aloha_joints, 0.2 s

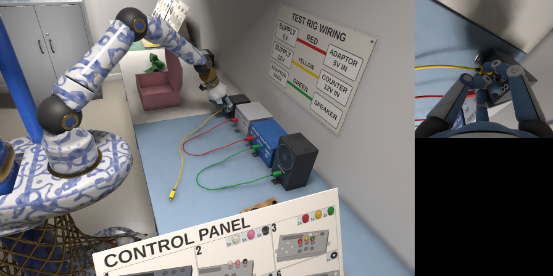R joints -33 49 -13 82 -6 25 33, 669 232 46, 46 0 -89, 89 -1 46, 15, tips 0 24 115, 12 -1 141, -11 -1 141. Torso joints 534. Base. Camera 230 -736 669, 28 75 -60, 95 -32 4
[-0.583, 0.856, -0.223, 1.434, -0.110, 0.434, 0.574, 0.11, 0.000, 0.024, 0.115, 0.012, -0.001, 0.141, -0.011, -0.001, 0.141, 0.534, 0.000, 0.000, 0.000]

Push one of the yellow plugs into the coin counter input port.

[-0.590, 0.849, -0.227, 1.451, -0.111, 0.427, 0.578, 0.13, 0.000, 0.024, 0.114, -0.014, -0.001, 0.126, 0.014, -0.002, 0.126, 0.534, 0.000, 0.000, 0.000]
